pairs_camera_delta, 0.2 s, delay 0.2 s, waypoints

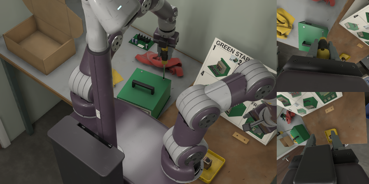R 416 112 1506, -15 21 97, 56 82 -9, 54. L 113 -159 1749, 1 65 76, 92 29 -26, 33. Base. Camera 2313, 0 -65 -76

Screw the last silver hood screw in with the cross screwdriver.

R: position x=+0 y=+0 z=+0 | L: position x=-2 y=-2 z=-3 rotation rx=-0.5 ry=-31.6 rz=-37.0 grip=-33 | base forward=+0 left=+0 turn_left=+0.0
